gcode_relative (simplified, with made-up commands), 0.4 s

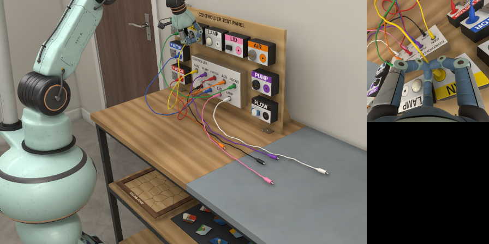R 651 123 286, 31 0 -95, 87 40 29, 0, tips 0 0 132, 9 5 131, -8 5 131. Base. Camera -433 -1264 828, 53 72 -45, 79 -62 -7

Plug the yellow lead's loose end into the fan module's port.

G91 G1 X6.7 Y-1.0 Z3.0 A1.5 B-4.1 C-4.3 S16.2
M100 (base) -0.3 0.0 0.0
